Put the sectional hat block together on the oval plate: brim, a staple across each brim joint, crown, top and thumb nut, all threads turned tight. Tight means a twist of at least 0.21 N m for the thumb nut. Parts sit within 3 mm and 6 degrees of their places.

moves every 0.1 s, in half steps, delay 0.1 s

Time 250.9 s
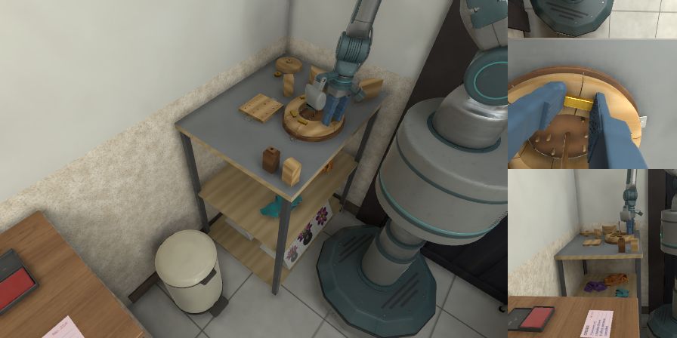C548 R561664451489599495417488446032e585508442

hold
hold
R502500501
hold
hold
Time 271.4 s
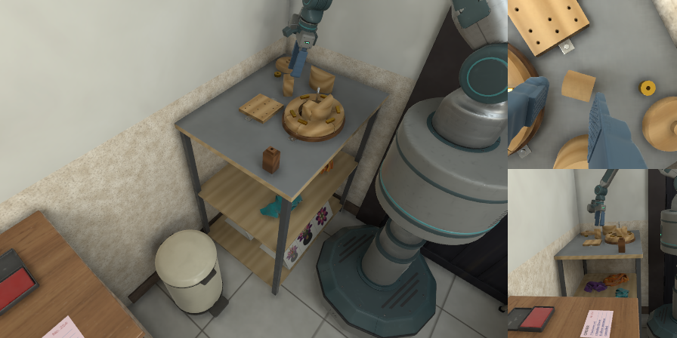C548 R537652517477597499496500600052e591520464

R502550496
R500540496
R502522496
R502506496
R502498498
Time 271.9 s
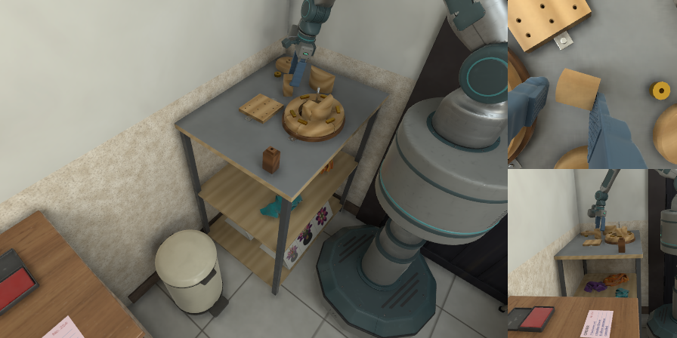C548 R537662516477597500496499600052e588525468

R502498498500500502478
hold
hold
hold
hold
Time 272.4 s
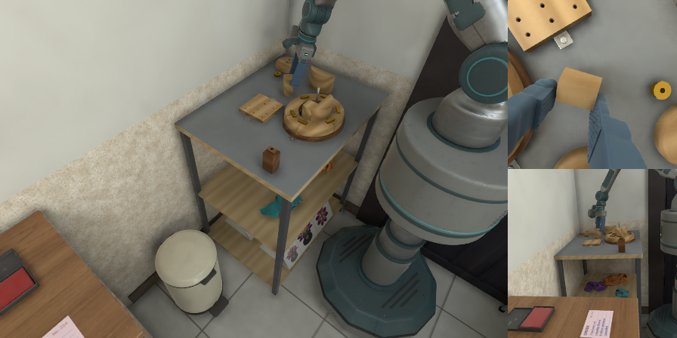C548 R537662516476597500496499600040e588525468

hold
hold
hold
R500472498500498500500
R502446494500492500500
R509422476500464500500
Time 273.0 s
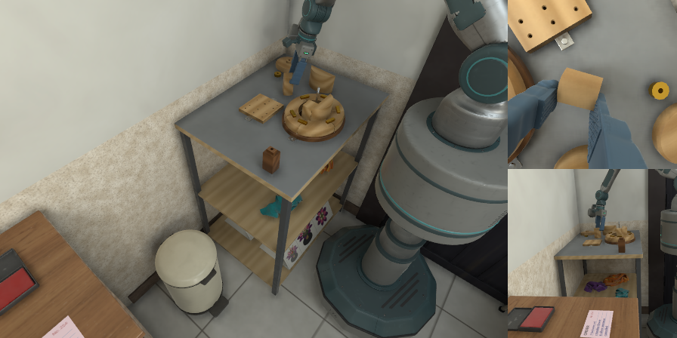C548 R537659516476597500495499600040e589524467

R515420457500432500500
R518434444500410500500
R523458438498398499500
R523478436498394499500
R525486436498394499500
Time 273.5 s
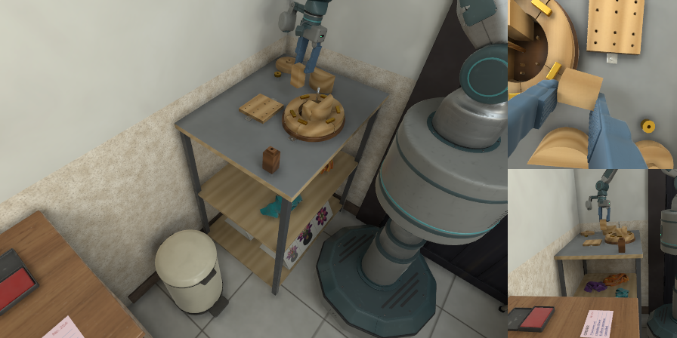C548 R541644504482597486433499574040e593514460

R526492436499394499500
R526496435499394498500
R526498437499396498500
R525498439500396500500
R526502441498396500500
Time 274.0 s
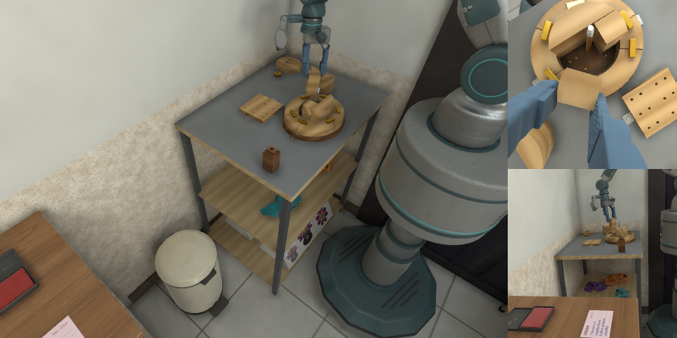C548 R547643488502598479401500488040e591512454

R524506444498400500500
R521510455500418500500
R515510467500438500500
R510508482500466500500
hold
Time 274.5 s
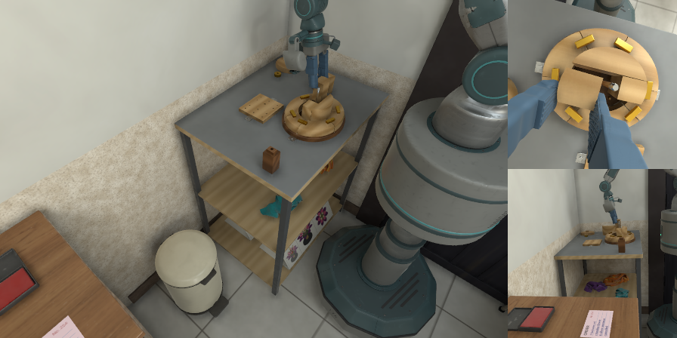C548 R552645477516598486432500427040e587509446

hold
R502496499
R503498497
R506508495497500500500
R508520494496500501500
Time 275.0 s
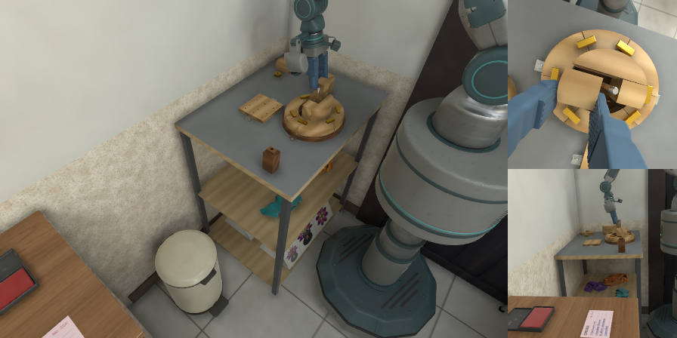C548 R552646476516598486436500424040e587509446

R506528495496502501500
R506528495
R507526499
R508520501
R507516499
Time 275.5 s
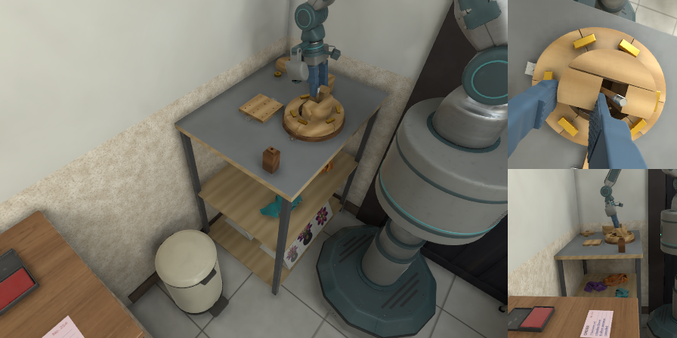C548 R554654476516597484435498424040e584513449

R504514499
R503516500
R503516500
R502510499
R502502499
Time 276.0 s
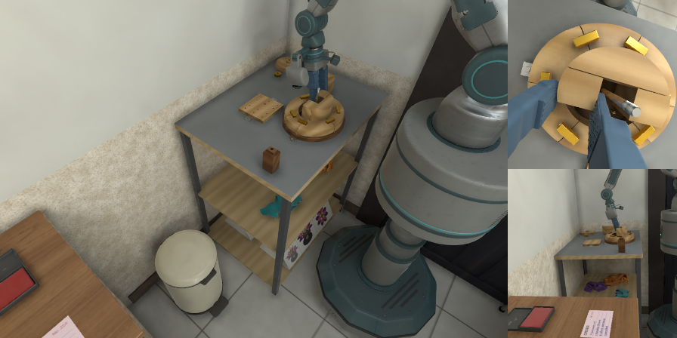C548 R554658476516597484435498424040e582515451

hold
hold
R502500499500500500510
R500498497500500500507
R500496497
hold
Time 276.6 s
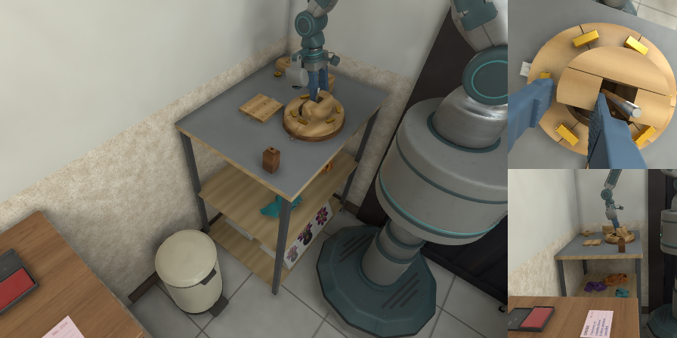C548 R554658476516597484435498424050e582516451

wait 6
R503498500
hold
hold
hold
R502470499
R502438499
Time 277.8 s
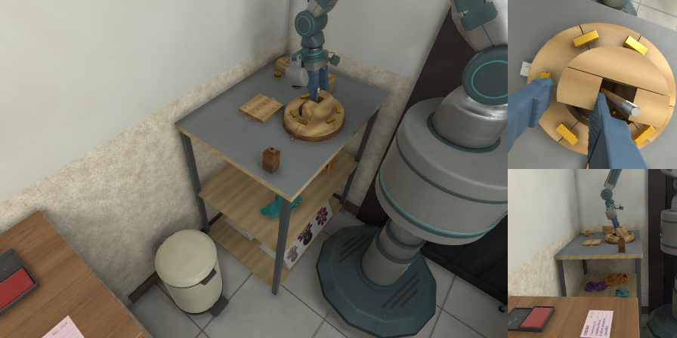C548 R554658476516597484435498424047e582515451

R503406497500496500500
R503388497500490500500
R503378495496472498500
R503380490493452498500
R504400488489428495500
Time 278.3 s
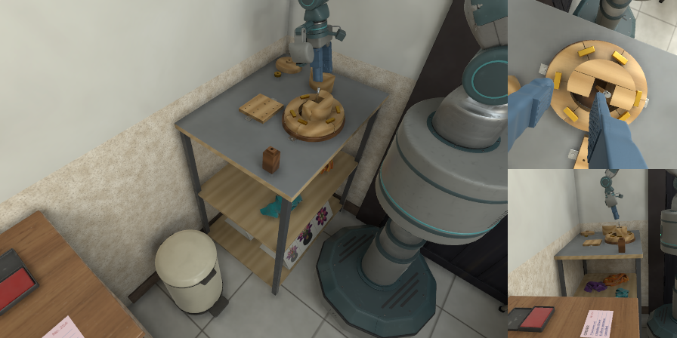C548 R554638475517597485439498421047e592503441

R506424490489410492500
R510454498489402489500
R511474504490400488500
R512488510492400486500
R512494514495400485500
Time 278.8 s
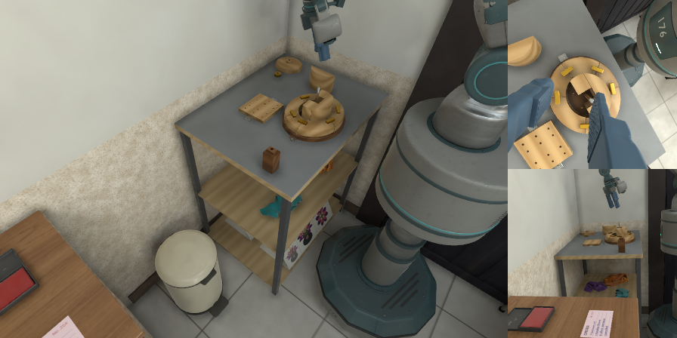C548 R556618474532595496515491401047e596498432

R513498527499400487500
R514498542501400487500
R518496563504400487500
R519496580505400486500
R520498594507400488500
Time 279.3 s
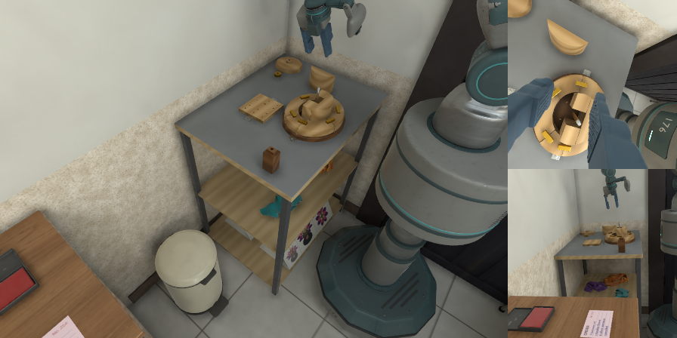C548 R558617481535591523580484442047e597496428

R522502602510400491500
R521514607512402493500
R521526604513406496500
R516534581511428499500
R512534554508452502500
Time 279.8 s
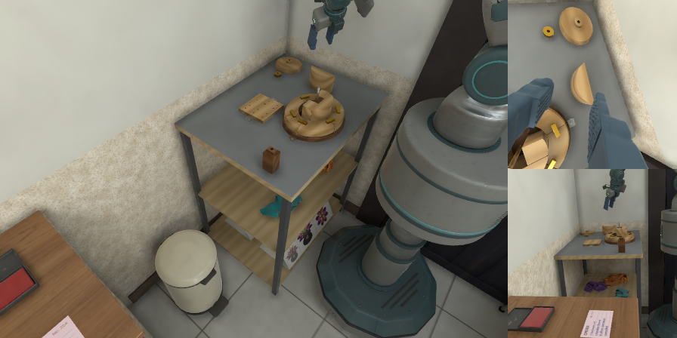C548 R563620509505585553592476531047e605494432

R508534540506466502500
R507534539507470501500
R508542535506474500500
R508552528503478500500
R505560524503482500500
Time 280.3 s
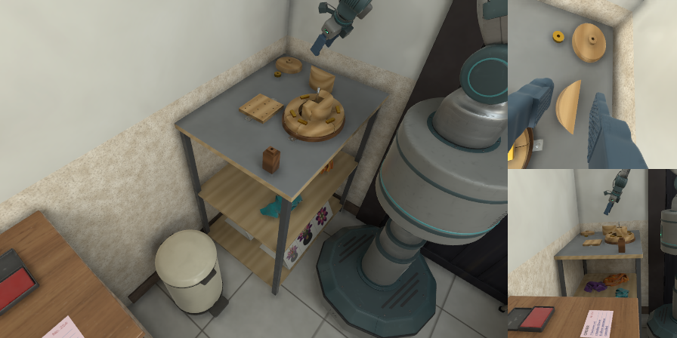C548 R565631521486582555576473559047e606498444

R502562519504484502500
R501564512502488503500
R501554504501494502500
R500530500
hold
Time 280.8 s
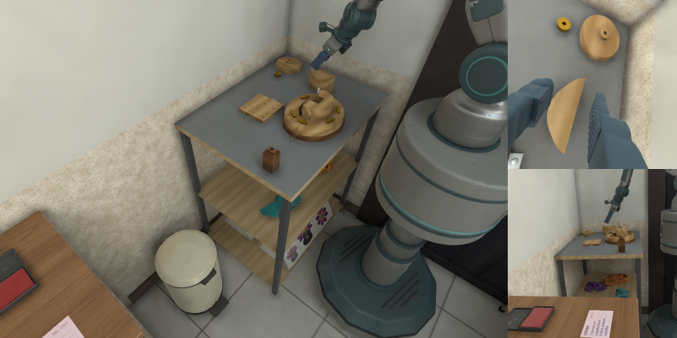C548 R566647526479581554569473567047e601508457

hold
hold
R501516497500498500500
R501534494
R500540493
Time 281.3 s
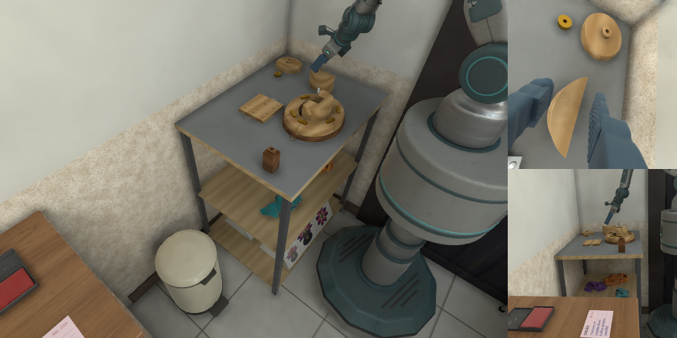C548 R566649526479581554568472568047e600510459

R498532494
R499518496
hold
hold
R502496499500500500478
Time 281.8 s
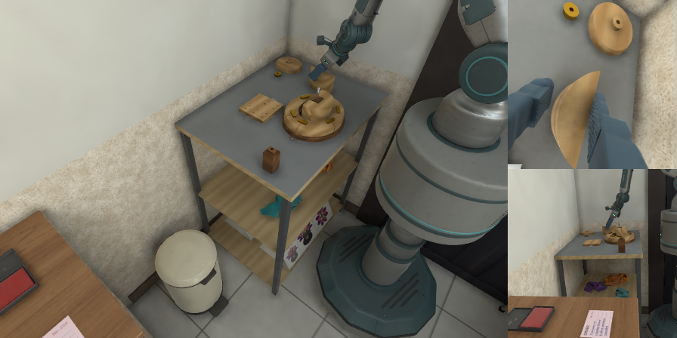C548 R566657525479581554568472568047e597515463

hold
hold
hold
hold
hold
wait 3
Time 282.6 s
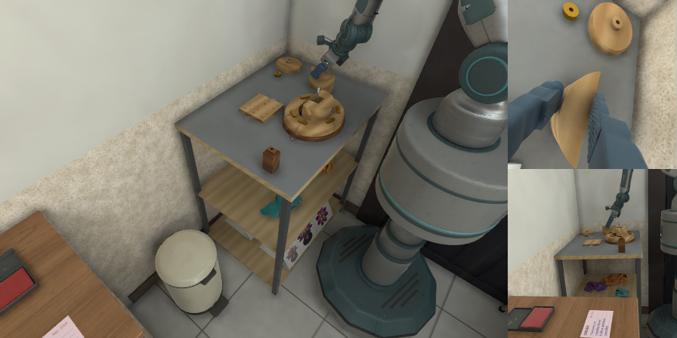C548 R566656525479581554568472568035e597515463

hold
R501480497
R501458497500502500500
R500434493500506500500
R497422485500512500500
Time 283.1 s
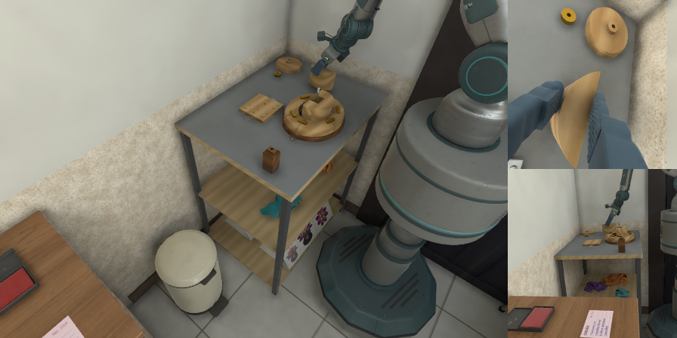C548 R566653525479581554568472568035e599512461

R496426476500520500500
R492438469499528498500
R491450463499534498500
R487460455499540498500
R489468449499546499500
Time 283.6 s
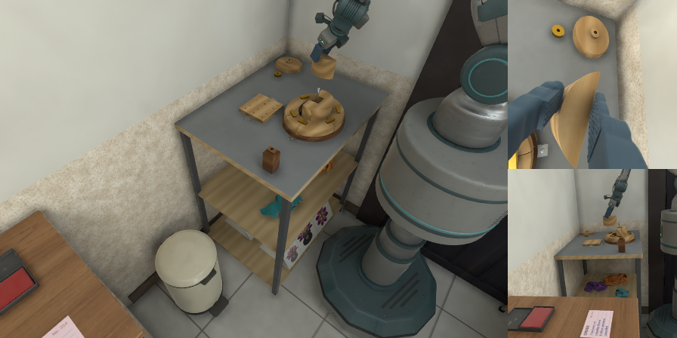C548 R564635518492582557582472551035e601501446

R487474441496552499500
R486482428496564499500
R481490414496574500500
R478496405496580500500
R477498404496582501500
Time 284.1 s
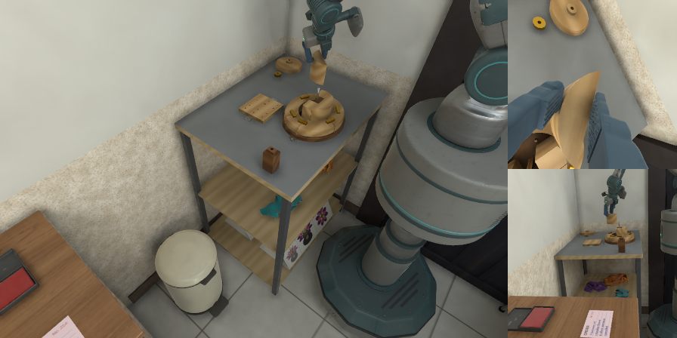C548 R559631500522583551596473502035e592500435

R478500406496580501500
R479502412496576502500
R482502426496564503500
R488504445496548501500
R497502471498526501500
